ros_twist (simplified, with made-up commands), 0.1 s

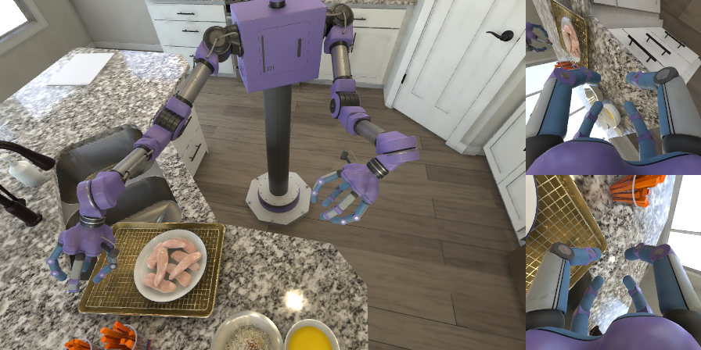R 726 -835 140, 47 -52 -72, -18 -85 50, 65, tips 0 -43 179, 41 0 179, 0 42 179, -43 1 179. L 746 -73 172, 6 -73 -68, -70 45 -56, 70, tips 0 45 179, 44 0 179, 0 -45 179, -45 0 179. Camera 1103 -338 892, -60 12 -79, 27 96 -6

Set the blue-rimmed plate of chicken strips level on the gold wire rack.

right_twist: {linear: {x: -0.030, y: 0.027, z: 0.065}, angular: {x: 0.00, y: 0.00, z: 0.00}}
right_gripper: {position: 0.065}
right_thumb: {thumb_x: 0.000, thumb_y: 0.000, thumb_z: 0.000}
right_index: {index_x: 0.000, index_y: 0.000, index_z: 0.000}
right_middle: {middle_x: 0.000, middle_y: 0.000, middle_z: 0.000}
right_ring: {ring_x: 0.000, ring_y: 0.000, ring_z: 0.000}
left_twist: {linear: {x: 0.000, y: -0.001, z: 0.000}, angular: {x: 0.00, y: 0.00, z: 0.00}}
left_gripper: {position: 0.070}
left_thumb: {thumb_x: 0.000, thumb_y: 0.000, thumb_z: 0.000}
left_index: {index_x: 0.000, index_y: 0.000, index_z: 0.000}
left_middle: {middle_x: 0.000, middle_y: 0.000, middle_z: 0.000}
left_ring: {ring_x: 0.000, ring_y: 0.000, ring_z: 0.000}
